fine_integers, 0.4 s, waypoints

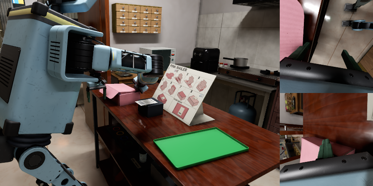R 636 40 73, 41 65 -64, 11 -74 -67, 0. L 370 159 41, 0 0 -100, -98 20 0, 99. Base. Camera -310 -872 481, 69 65 -31, 69 -72 2
63558,4011,7336,-23325,621,-5598,0,36969,15866,4135,19796,-24367,-31,9875,0,0,0

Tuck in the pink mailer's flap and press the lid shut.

62754,4385,7144,-23336,608,-5485,0,39635,15202,8835,19820,-24482,185,9972,-1,9,2
